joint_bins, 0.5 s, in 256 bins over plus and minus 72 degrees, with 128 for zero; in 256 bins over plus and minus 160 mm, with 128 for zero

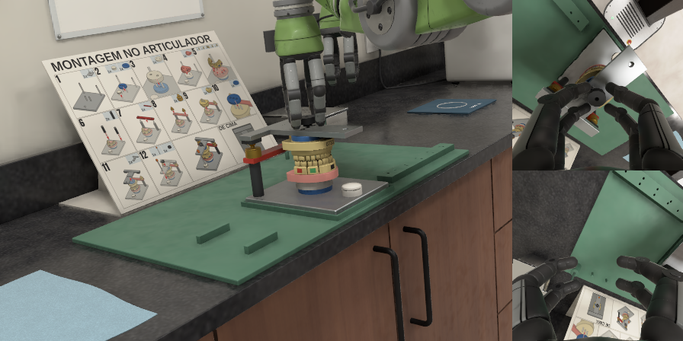R joints 4 13 61 38 122 145 -4, 587 -238 146, 0 0 -100, -53 85 0, 51, tips 19 -34 133, 18 33 133, -18 34 133, -18 -33 133. L joints -24 -15 81 48 116 152 96, 464 31 141, 0 0 -100, -72 69 0, 20, tips 19 19 147, 18 -18 147, -18 -18 146, -18 19 147. Torso joints 811. Base. Camera -194 808 327, 69 -68 -25, -72 -68 -13

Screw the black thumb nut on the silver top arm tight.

128 128 128 128 128 128 128 102 128 128 128 128 128 128 128 128 128 128 128 128 128 132 119 137 119 138 225 24 128 123 128 128 132 128 128 132 128 128 124 128 127 128 128 128
